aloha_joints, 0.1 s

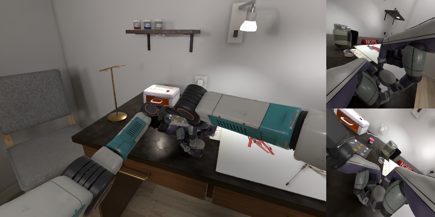R joints 101 0 -94 67 54 -80 84, 681 110 56, 2 1 -100, 98 -20 1, 19, tips 16 19 122, 15 72 123, 7 33 70, -8 29 64, -17 31 56. L joints 66 18 -19 48 86 -84 -10, 684 110 22, -43 -68 -60, -85 53 0, 16, tips 16 -20 122, 17 -69 123, 7 -33 70, -8 -29 64, -17 -31 57. Torso joints 223. Camera 182 35 410, 84 35 -42, 38 -93 0
[1.156, 0.319, -0.326, 0.829, 1.496, -1.469, -0.182, 0.18, 0.016, -0.020, 0.122, 0.017, -0.069, 0.123, 0.007, -0.033, 0.070, -0.008, -0.029, 0.064, -0.017, -0.031, 0.057, 1.767, -0.001, -1.634, 1.176, 0.939, -1.398, 1.460, 0.20, 0.016, 0.019, 0.122, 0.015, 0.072, 0.123, 0.007, 0.033, 0.070, -0.008, 0.029, 0.064, -0.017, 0.031, 0.056, 0.223]

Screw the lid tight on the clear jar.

[1.153, 0.320, -0.325, 0.832, 1.496, -1.465, -0.184, 0.01, 0.019, -0.057, 0.107, 0.021, -0.031, 0.108, 0.007, -0.033, 0.070, -0.009, -0.029, 0.063, -0.016, -0.031, 0.057, 1.767, -0.004, -1.632, 1.169, 0.948, -1.406, 1.455, 0.04, 0.017, 0.026, 0.121, 0.016, 0.065, 0.122, 0.007, 0.033, 0.071, -0.008, 0.029, 0.064, -0.016, 0.031, 0.057, 0.223]
